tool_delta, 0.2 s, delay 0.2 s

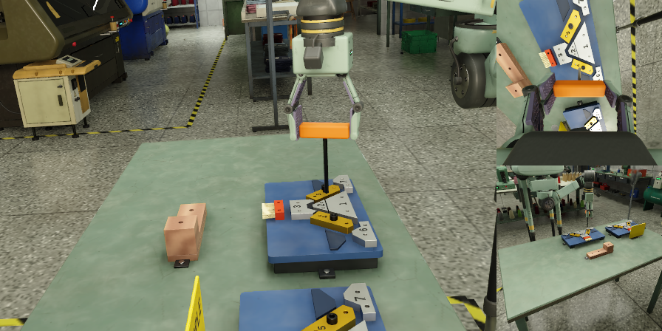R 105 246 816, 0 100 1, 95 0 -31, 79. Base. Camera 446, -2 34 94, 100 7 0

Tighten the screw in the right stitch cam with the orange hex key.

R517492491500500413489 B500500500
